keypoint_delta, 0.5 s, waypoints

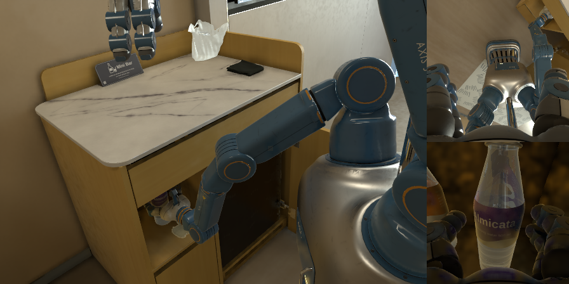R -242 761 921, -69 0 72, 72 0 69, 81, tips 0 -53 116, 15 51 118, -15 51 118. L -102 98 478, 0 100 0, 3 0 100, 115, tips 0 72 116, 15 -71 117, -15 -71 117. Camera 1247, -4 51 86, 100 8 0

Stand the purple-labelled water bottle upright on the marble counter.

R498500502497501497504501503t500500500i500500500m500500500 L500500500
